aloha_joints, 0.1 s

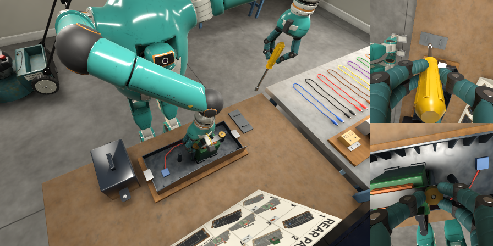R joints 119 31 -111 82 121 -65 159, 478 -18 151, 0 -3 -100, -12 -99 3, 14, tips 0 -15 145, 12 16 146, -12 15 146. L joints 109 87 -72 103 -64 106 54, 391 318 364, 0 0 -100, 99 16 0, 13, tips 0 16 145, 12 -12 145, -12 -16 146. Torso joints 486. Base. Camera 704 -227 742, -46 31 -83, 47 88 6
[1.905, 1.510, -1.260, 1.800, -1.122, 1.847, 0.943, 0.10, 0.000, 0.016, 0.145, 0.012, -0.012, 0.145, -0.012, -0.016, 0.146, 2.073, 0.543, -1.931, 1.438, 2.105, -1.137, 2.774, 0.11, 0.000, -0.015, 0.145, 0.012, 0.016, 0.146, -0.012, 0.015, 0.146, 0.486, 0.000, 0.000, 0.000]

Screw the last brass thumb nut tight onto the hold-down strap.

[1.906, 1.510, -1.260, 1.799, -1.122, 1.847, 0.943, 0.00, 0.000, -0.003, 0.136, 0.012, -0.001, 0.141, -0.012, 0.004, 0.137, 2.073, 0.543, -1.932, 1.436, 2.108, -1.135, 2.790, 0.00, 0.000, -0.006, 0.141, 0.012, 0.009, 0.144, -0.012, 0.009, 0.144, 0.486, 0.000, 0.000, 0.000]
